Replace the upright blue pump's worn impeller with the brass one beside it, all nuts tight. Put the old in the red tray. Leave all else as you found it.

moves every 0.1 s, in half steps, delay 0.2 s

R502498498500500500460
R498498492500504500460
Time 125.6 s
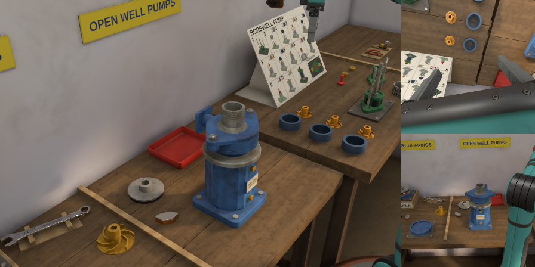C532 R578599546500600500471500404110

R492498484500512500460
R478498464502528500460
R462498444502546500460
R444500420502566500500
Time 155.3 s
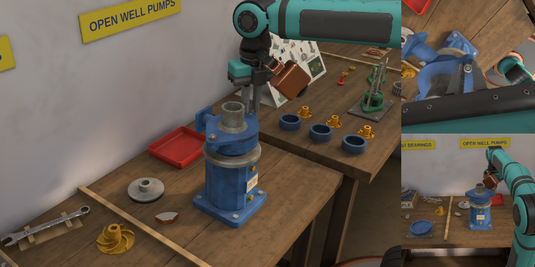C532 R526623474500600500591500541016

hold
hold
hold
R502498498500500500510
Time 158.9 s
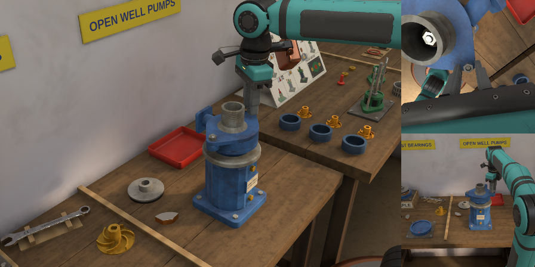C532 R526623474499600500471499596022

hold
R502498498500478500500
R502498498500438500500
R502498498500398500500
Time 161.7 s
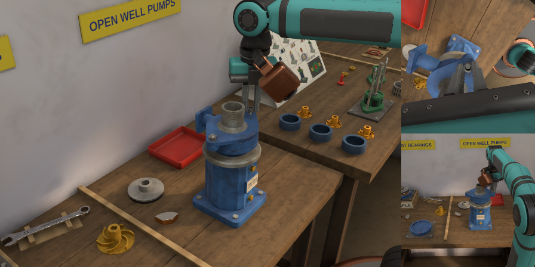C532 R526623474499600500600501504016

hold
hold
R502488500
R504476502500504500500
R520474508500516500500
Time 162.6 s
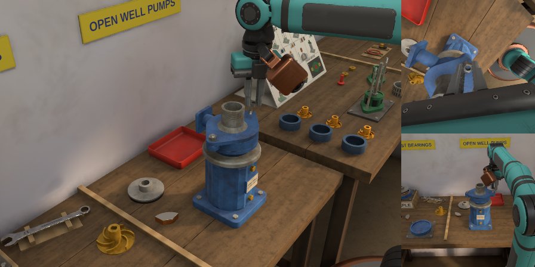C532 R529619476500600499599500511016

R624530549502616500500
R620556549500620500500
R612578545500618498500
R596602538500610498500
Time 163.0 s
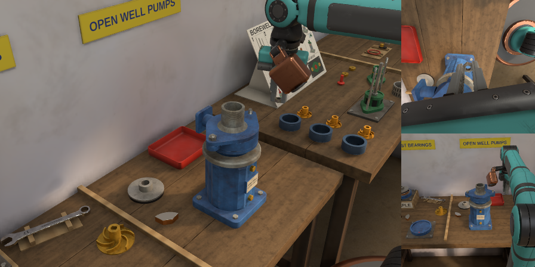C532 R547621483499600500589501454016

R582618532500602498500
R566630526500594500500
R554638522502590500500
R542642518502588500500
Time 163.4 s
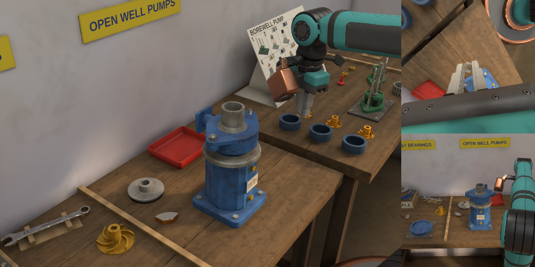C532 R563634490500600499547500412016

R534642516502586500500
R528632512500578500500
R522618510500566500500
R516598508500548500500
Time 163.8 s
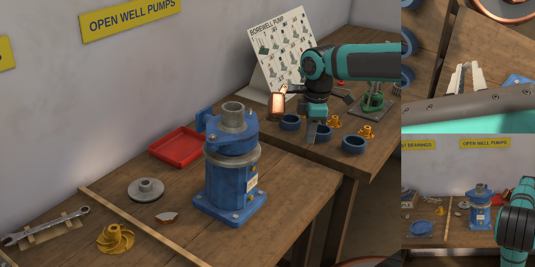C532 R572658494500600500494500400016

R512576504502530500500
R506552502
R504534498
hold
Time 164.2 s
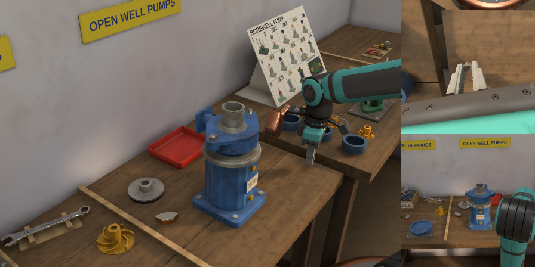C532 R575679496499600499457499410016

R502506498500500500500
hold
hold
R500500500500500500511
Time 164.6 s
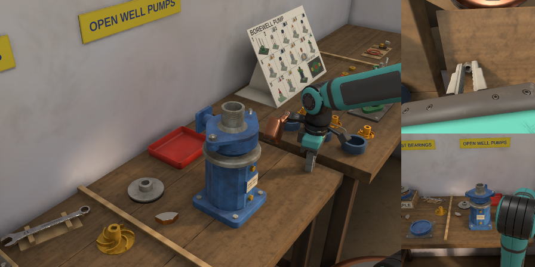C532 R576684496500600500454500411016

hold
hold
hold
R502492498
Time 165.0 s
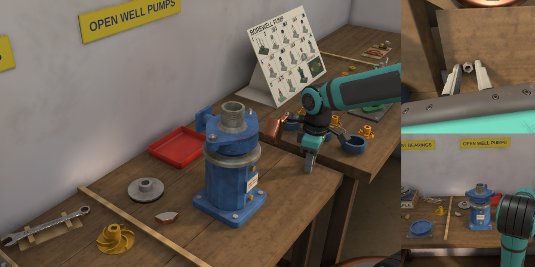C532 R575685496500600500454500411027

R502480498
R494462492500508500500
R480442482500520500500
R464420470500536500500
R448400456500550500500
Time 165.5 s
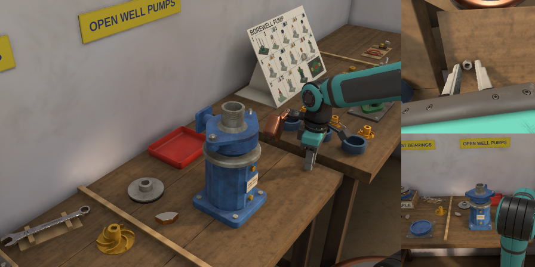C532 R575682496500600500453500412027

R438386448500560500500
R434380442500566500500
R432380442500568502500
R430382442498570502500
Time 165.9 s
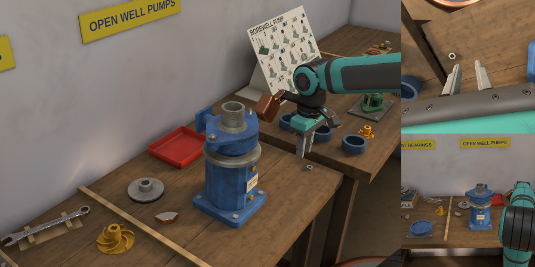C532 R567666489500600500431500428027

R428382442498570502500
R428382440498570500500
R428380440500570500500
R430380440500566500500
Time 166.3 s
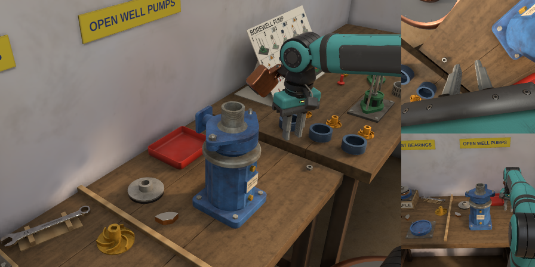C532 R555646479500600500408500462027

R428382440498566502500
R424386438498566502500
R416394436498572502500
R408404434498578500500
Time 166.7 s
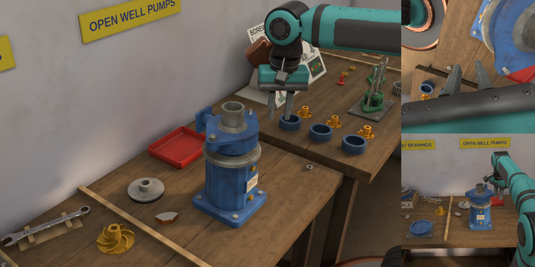C532 R541623467500600501400500507027

R396426432498586500500
R384456431498594500500
R382490435498596500500
R386520441498590502500
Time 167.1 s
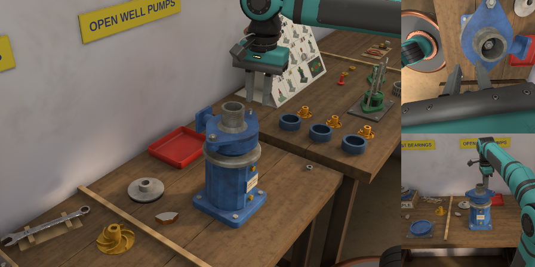C532 R525607456500600501415500552027

R404540454498576502500
R426550466498558502500
R452546480498538500500
R476538490498520500500
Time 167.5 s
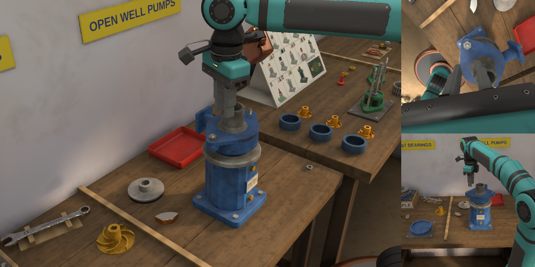C532 R508609447500600501448499585027

R492524498
R500512500
hold
hold
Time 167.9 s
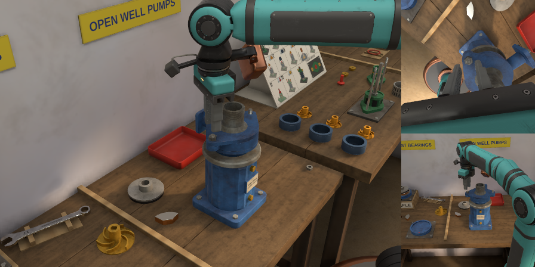C532 R502617444500600500464500593027

hold
R502506500
R502516500
R502526500
R502532500
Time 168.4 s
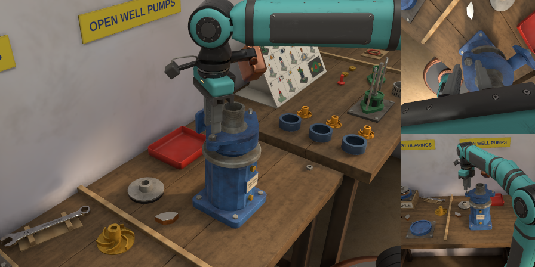C532 R502618444500600500464500593027

R502528500
R502522500
hold
R502504498502500500473
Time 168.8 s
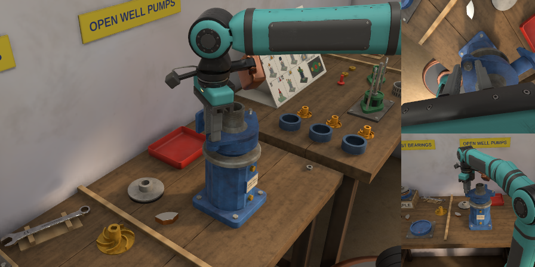C532 R502623444500600500464500593027

hold
hold
hold
R502498500500494500500
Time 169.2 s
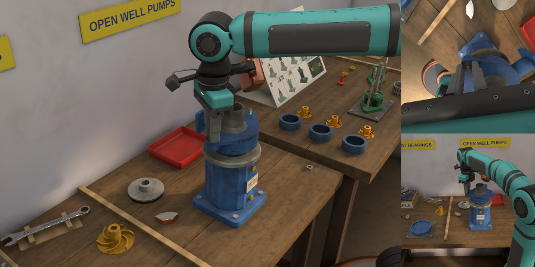C532 R502624444500600500464500593016

R502498500500454500500
R502498500500410500500
R502498500500376500500
R502498500500366500500
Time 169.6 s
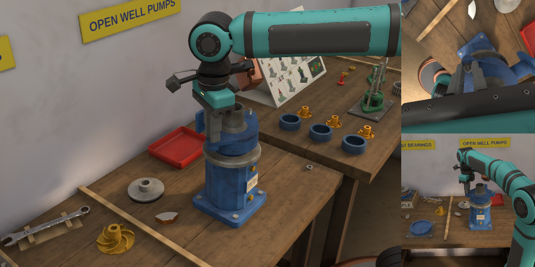C532 R502624444500600500451500587016

R502498500500364500500
R502498500500364500500
R502498500500364500500
R502498500500364500500
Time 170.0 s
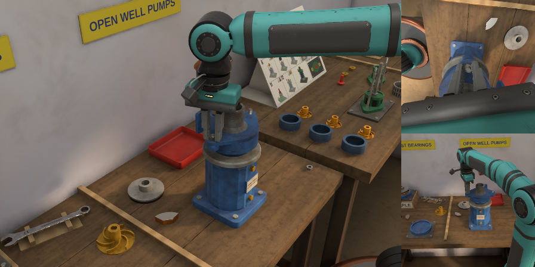C532 R502624444500600500403500525016

R502498500500362500500
R502498500500362500500
R502498500500362500500
R502498500500364500500
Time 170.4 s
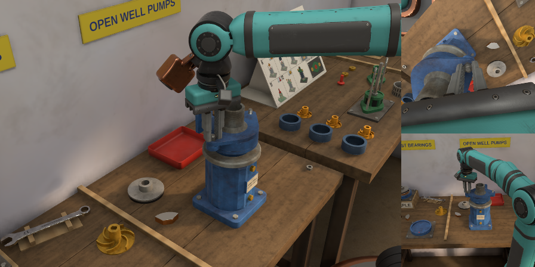C532 R502624444500600500411500455016

R502498500500364500500
R500498500500364500500
R500498500500362500500
R500498500500362500500
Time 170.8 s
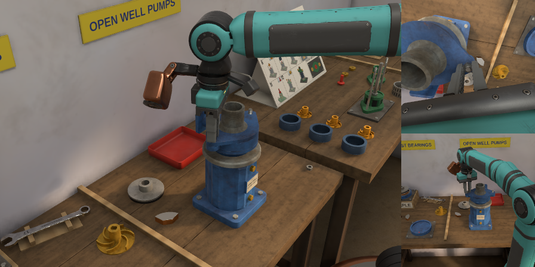C532 R502624444500600500483500401016

R500498498500362500500
R500498498500364500500
R500498498500364500500
R502498498500364500500
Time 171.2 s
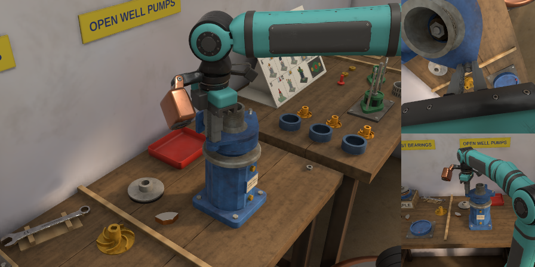C532 R502624444500600500562500422016

R502498498500362500500
R502498498500362500500
R502498498500362500500
R502498498500364500500
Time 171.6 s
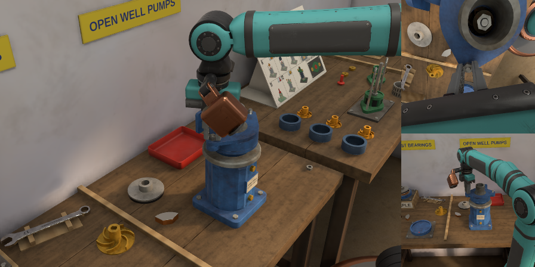C532 R502624444500600500598500482016

R502498498502366500500
R502498498502400500500
R502498498502444500500
hold
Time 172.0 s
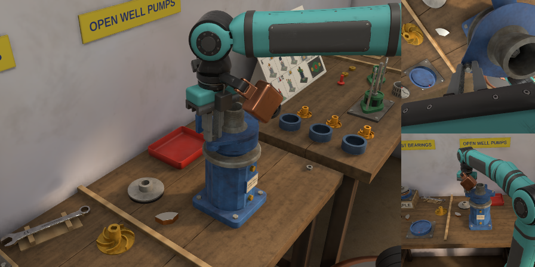C532 R502624444500600500574500568016

hold
hold
R502498498500502500510
hold
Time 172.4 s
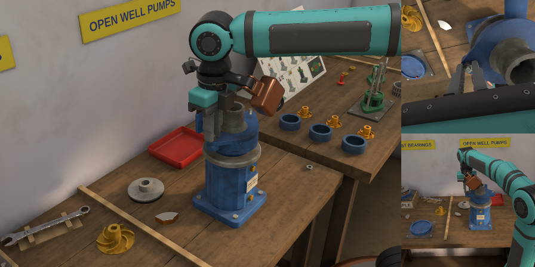C532 R502624444500600500562500578016

hold
hold
R502498500500504500500
R502498500500538500500
R502498500500582500500
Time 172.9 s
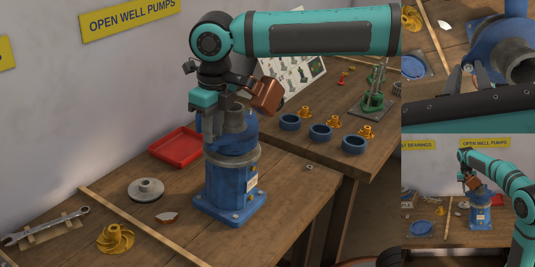C532 R502624444500600500563500578026

R502498500500618500500
R502498500500632500500
R502498500500636500500
R502498500500636502500
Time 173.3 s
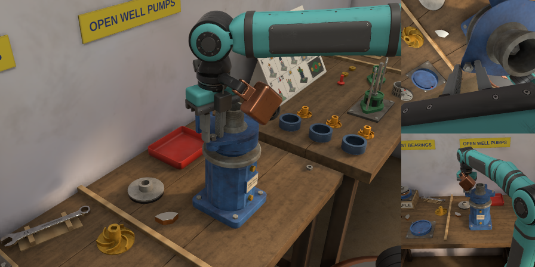C532 R502624444500600500588500548026

R502498498500638502500
R502498498500638502500
R502498500498638502500
R502498500500636502500
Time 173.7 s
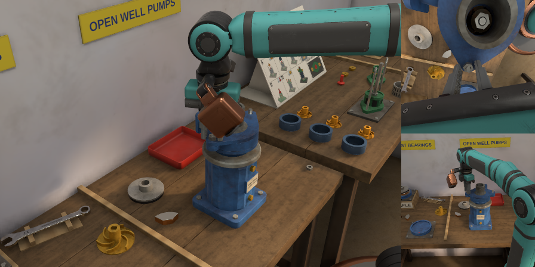C532 R502624444500600501595500468026

R502498500500636502500
R502498498500636502500
R502498500500638502500
R502498500500638500500
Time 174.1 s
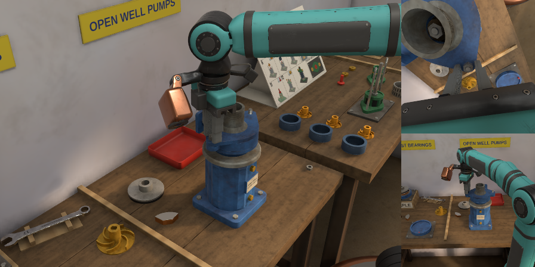C532 R502624444500600500550500413026

R502498500500638500500
R502498498500636500500
R502498498500636502500
R502498500500636500500
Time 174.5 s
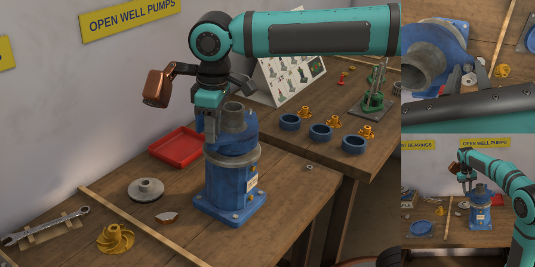C532 R502624444500600500459500409026

R502498500500638500500
R502498500500638500500
R502498500502638500500
R502498500502636500500
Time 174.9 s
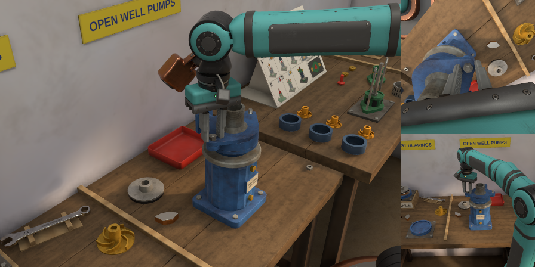C532 R502624444500600499405500468026

R502498500500636500500
R502498498500636500500
R502498498500636500500
R502498498500608500500
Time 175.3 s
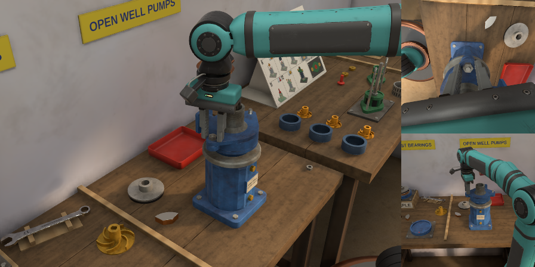C532 R502624444499600500413499548026

R502498500500564500474
hold
hold
hold
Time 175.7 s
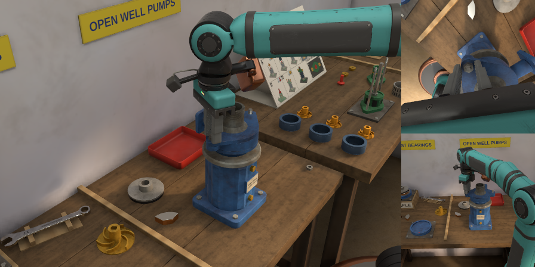C532 R502624444499600501462499592020

hold
R502498498498470500500
R502498498500426498500
R502496498500388498500
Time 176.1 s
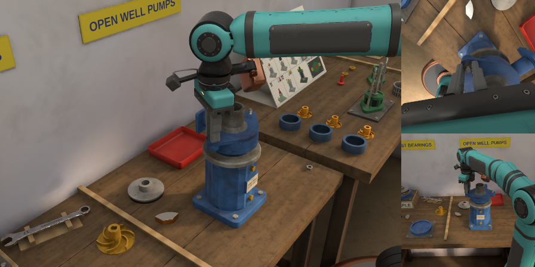C532 R502624444499600501463499593016

R502496498500370500500
R502496498500364500500
R502496498500362500500
R502496498500362500500
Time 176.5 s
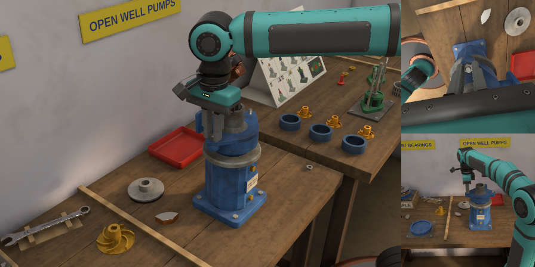C532 R502624444500600500420500561016

R502496498500364500500
R502496498500364500500
R502496498500362500500
R502496498500362500500
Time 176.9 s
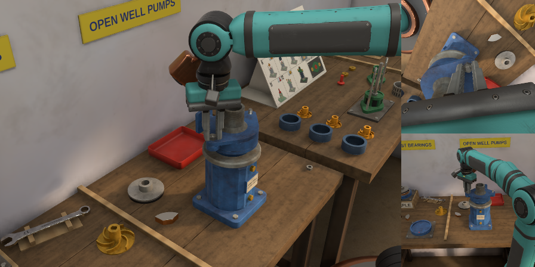C532 R502624444500600500404500472016

R502496498500362500500
R502496498500364500500
R502496498500364500500
R502496498500364500500
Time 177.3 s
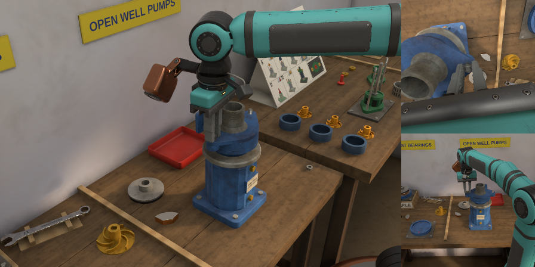C532 R502624444500600500447500415016

R502496498500362500500
R502496498500362498500
R502496498500362498500
R502496498500364498500
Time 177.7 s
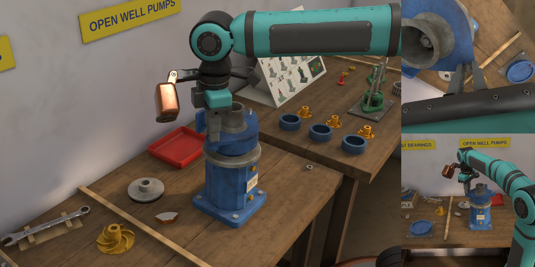C532 R502624444499600500527500404016

R502498498500364500500
R502498498500364500500
R502498498500362498500
R502498498500362498500
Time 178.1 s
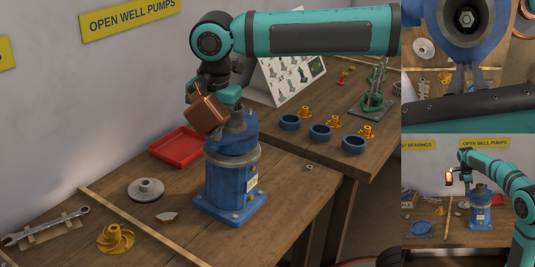C532 R502624444499600500593501464016

R502498498500362498500
R502498500502364500500
R502498500502384500500
R502498500502428500500
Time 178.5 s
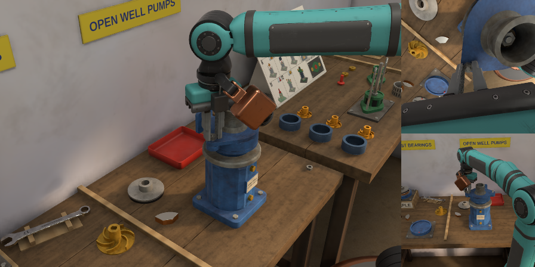C532 R502624444500600500589501545016

hold
hold
R502498498500498500500
hold
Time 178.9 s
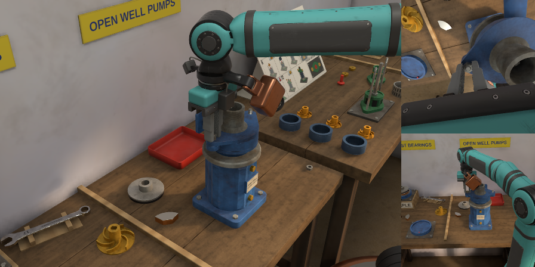C532 R502624444499600500563500577016

hold
hold
R502498498500500500510
hold
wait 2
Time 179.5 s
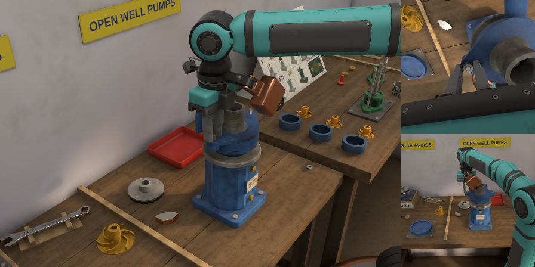C532 R502624444500600500563500578026

R502498500500520500500
R502498500500564500500
R502498500500606500500
R502498500500630500500
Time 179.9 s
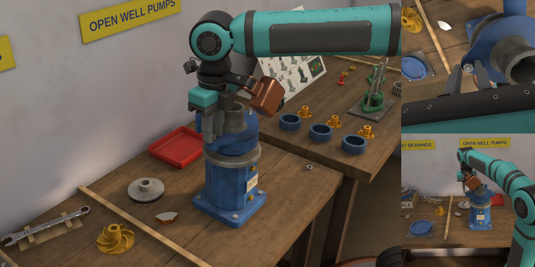C532 R502624444500600500568500574026

R502498500500636500500
R502498500500636500500
R502496500500636500500
R502496500500638502500
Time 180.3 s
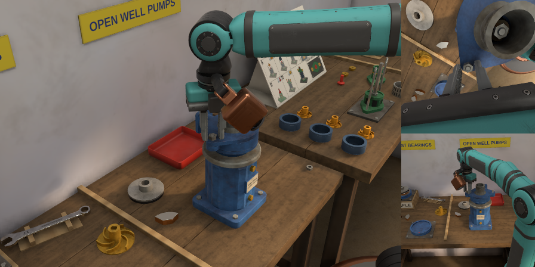C532 R502624444500600500599500517026

R502498500500638502500
R502498500500638502500
R502498500500636502500
R502498498500636502500
